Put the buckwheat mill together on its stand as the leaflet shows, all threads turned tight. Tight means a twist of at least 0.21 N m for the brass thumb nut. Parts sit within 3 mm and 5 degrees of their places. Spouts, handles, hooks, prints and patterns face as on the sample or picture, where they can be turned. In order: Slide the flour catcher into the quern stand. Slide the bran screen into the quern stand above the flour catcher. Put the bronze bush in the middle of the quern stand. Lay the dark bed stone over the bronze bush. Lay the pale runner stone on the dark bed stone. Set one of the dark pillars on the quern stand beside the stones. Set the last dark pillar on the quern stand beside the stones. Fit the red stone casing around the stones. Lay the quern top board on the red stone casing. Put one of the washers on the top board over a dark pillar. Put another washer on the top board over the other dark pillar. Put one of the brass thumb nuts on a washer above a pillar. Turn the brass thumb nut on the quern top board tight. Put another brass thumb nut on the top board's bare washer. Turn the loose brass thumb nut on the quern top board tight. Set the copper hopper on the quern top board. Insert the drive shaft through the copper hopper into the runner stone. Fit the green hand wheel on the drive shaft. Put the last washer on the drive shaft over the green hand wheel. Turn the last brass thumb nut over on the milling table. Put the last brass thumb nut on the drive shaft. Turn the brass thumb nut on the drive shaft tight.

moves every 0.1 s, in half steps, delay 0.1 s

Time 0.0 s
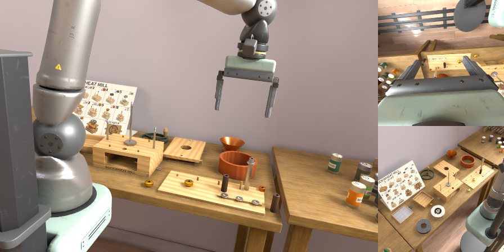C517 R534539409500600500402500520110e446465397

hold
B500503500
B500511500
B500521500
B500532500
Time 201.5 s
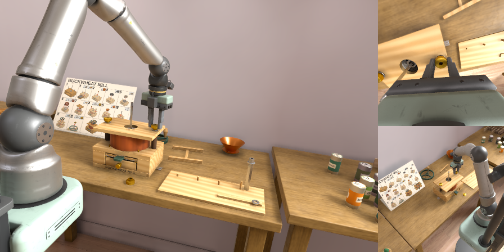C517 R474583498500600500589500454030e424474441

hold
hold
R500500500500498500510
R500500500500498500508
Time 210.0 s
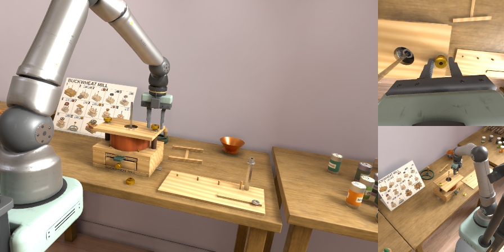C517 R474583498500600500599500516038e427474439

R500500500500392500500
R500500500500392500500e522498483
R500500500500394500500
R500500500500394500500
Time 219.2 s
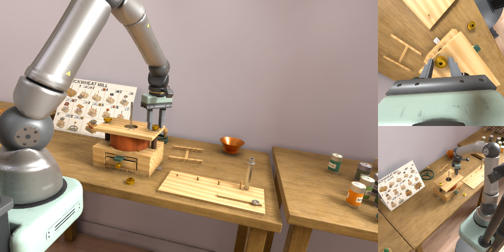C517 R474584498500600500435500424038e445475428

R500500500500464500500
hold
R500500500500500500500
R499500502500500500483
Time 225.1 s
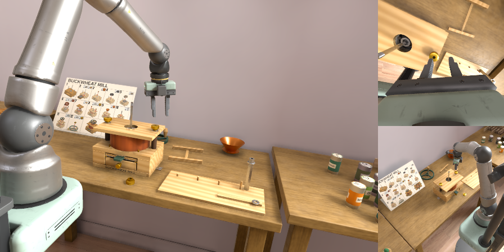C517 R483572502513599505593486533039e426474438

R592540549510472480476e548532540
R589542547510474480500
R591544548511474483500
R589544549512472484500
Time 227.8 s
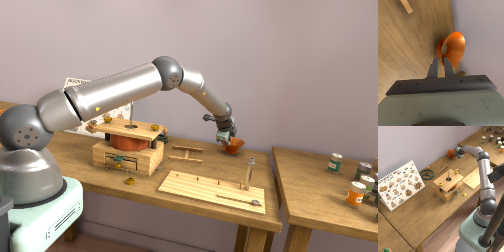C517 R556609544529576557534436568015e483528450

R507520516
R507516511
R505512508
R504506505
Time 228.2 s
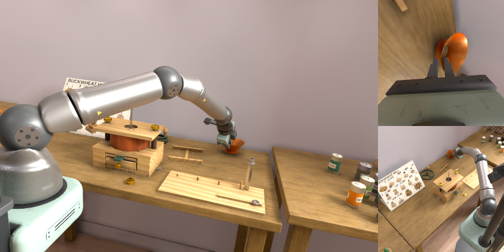C517 R557614547529576557534436568015e484534452

R501502503
hold
R500500500500500500485
hold
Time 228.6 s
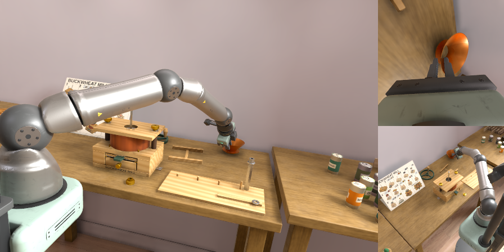C517 R557614548529576557534436568015e484534453

hold
hold
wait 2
R495482497502498501500
R485460493502492501500
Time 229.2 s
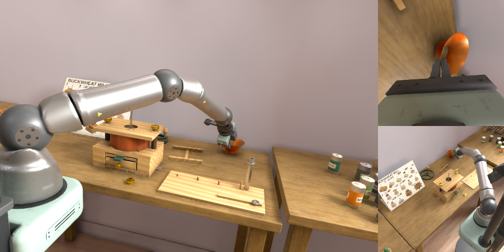C517 R557614547529577557534436569004e484533452

R469436485501482498500e508444458
R453424477501474498500
R443416474500468500500
R439414473500466500500
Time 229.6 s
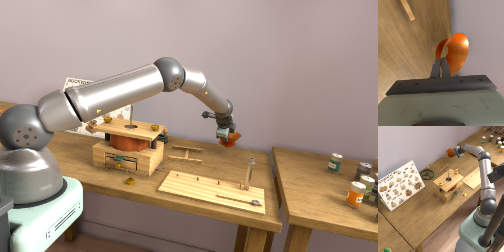C517 R549600543520577561523436573004e485519441

R437414472502464501500
R437414469502464501500
R438414470500464500500
R437414469500464500500
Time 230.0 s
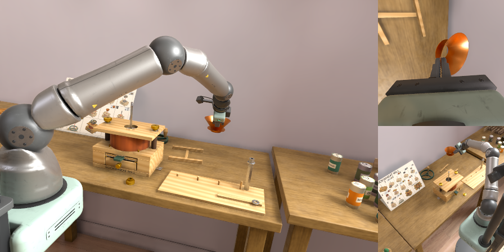C517 R536582537503577564503436577004e483507429

R437414469502466501500
R439414469502466501500
R437414469502464501500e488470459
R436416467502464501500
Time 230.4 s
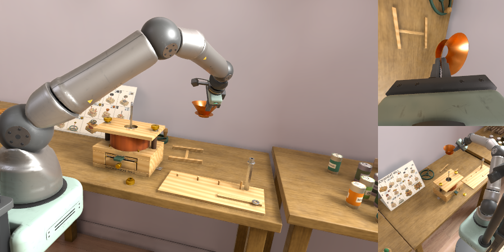C517 R522563531486577562483436575004e479498420

R431422463502464501500
R423430461500464500500
R416442457500462500500
R412454452502462501500
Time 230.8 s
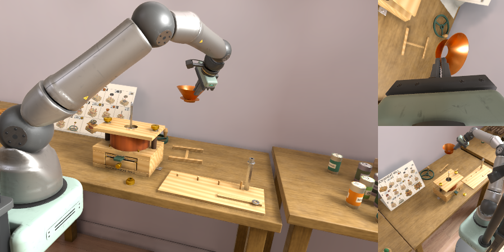C517 R506547522470577556462436568004e474491413

R409468450502464501500
R404478446502464501500e476474459
R401482447501464503500e476476459
R404486446499464502500e472476466
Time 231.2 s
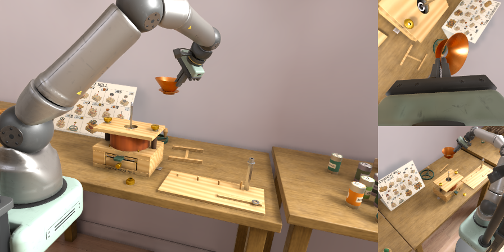C517 R485541511456577546445436554004e468484404

R404498446499464502500
R410516448501466503500
R431548459502474501500
R453576473502484501500
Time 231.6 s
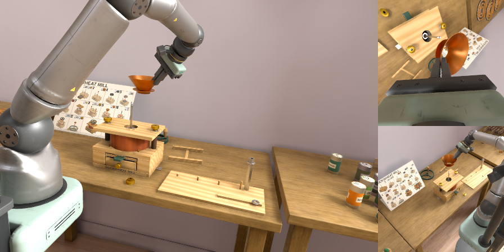C517 R465543500445577533433436539004e463481398

R475590487501490503500
R493592493e542532505
R498580499e539532506
R498564499
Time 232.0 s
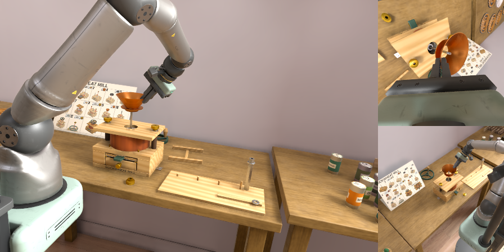C517 R461563497443577530432436535004e470486399

R500544500
R501530498
R501514498
hold
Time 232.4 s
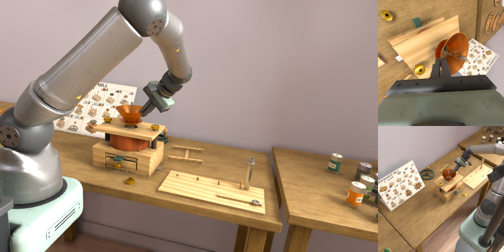C517 R461572497443577530431436535004e473489400

hold
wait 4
R499502502
R498504503
R499508502
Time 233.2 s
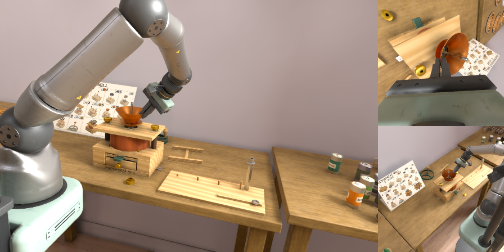C517 R460573497443577530432436535004e473489401

R500510500
R500510500
R500512500
R500512500
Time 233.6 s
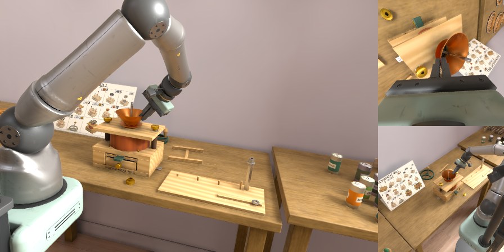C517 R460576498443577530432436535004e475490401

R500510500
hold
hold
hold
R500500500500500500510
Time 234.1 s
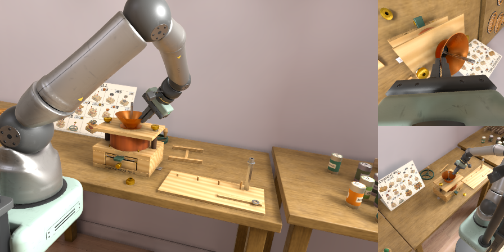C517 R460577498443577530431436535004e475491402

R500500500500500500509
hold
hold
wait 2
R510486495
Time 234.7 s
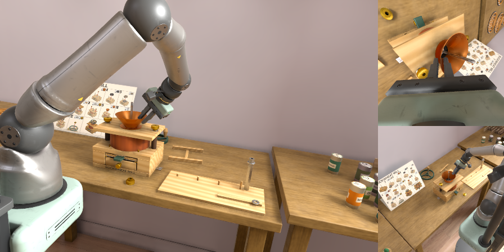C517 R460577498443577530431436535013e475491402

R524474489498500499500
R542474482496498495500
R561482479495496492516
R580488475493494489500e505504496
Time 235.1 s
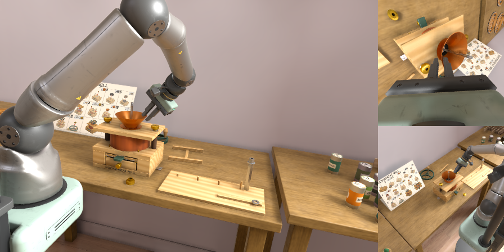C517 R467572495445579528429438535017e473489400

R591492472493494484500e509508501
R596494471492492483500e508508505
R596494471492492483500e510510511
R598494472493492481500e512512510
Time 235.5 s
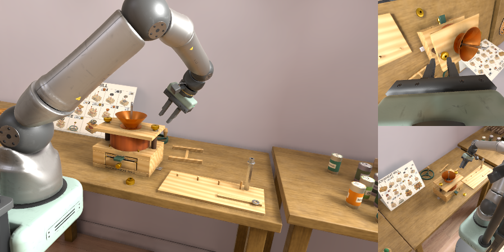C517 R488570488453586521421449534029e476491401

R598496472493492481500
R599502470493492481500
R598510472491492480500
R598518472494492480500
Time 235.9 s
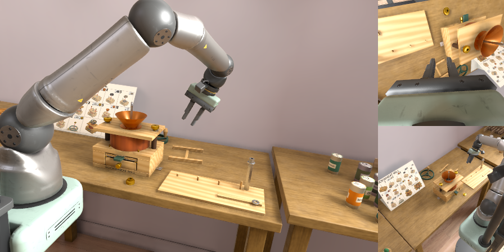C517 R510570482464593513413462531029e479495404

R597526474494492480500e526530512
R595530473493492481500e526534512
R593536473493492481500e525536513
R591538475496492481500
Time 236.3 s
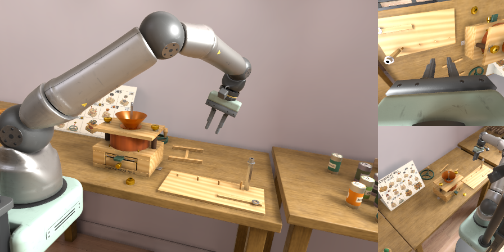C517 R531576475477597506407476527029e485503407

R591540475496492481500
R589538476496492481500
R582534479497492482500
R568528482498494485500
